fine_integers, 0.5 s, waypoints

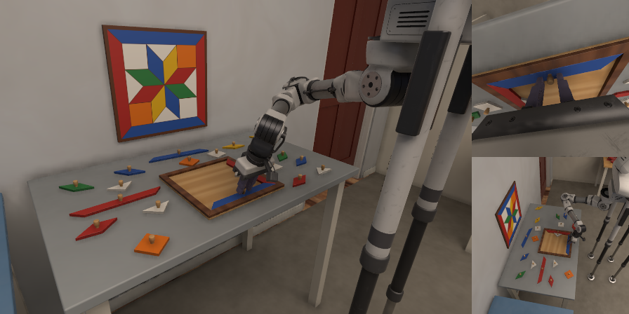R 495 227 38, 37 0 -93, 1 100 0, 26. Base. Camera -56 736 449, 70 -60 -38, -64 -77 3
49479,22661,3820,133,27652,31,2589,0,0,0

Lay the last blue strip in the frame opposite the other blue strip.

53817,22561,6422,241,27855,-22,2589,-6,-3,0
